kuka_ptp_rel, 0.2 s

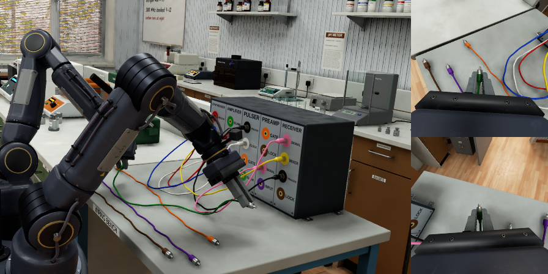R joints 1 27 25 101 -76 76 -61, 518 -255 96, 36 -56 -75, -89 -44 -9, 12. L joints 3 17 37 130 -76 78 -48, 386 224 65, 43 56 -71, 81 -59 2, 12. Torso joints 437. Base. Camera -159 -1134 496, 52 83 -22, 85 -52 7

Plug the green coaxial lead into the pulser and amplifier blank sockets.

R: PTP_REL {A1 -1.01, A2 -1.98, A3 2.62, A4 -0.82, A5 1.00, A6 -3.68, A7 -4.49}
R: GRIP(0.0)
L: PTP_REL {A1 0.82, A2 -2.80, A3 1.09, A4 -2.98, A5 0.83, A6 -2.77, A7 -7.78}
L: GRIP(0.0)
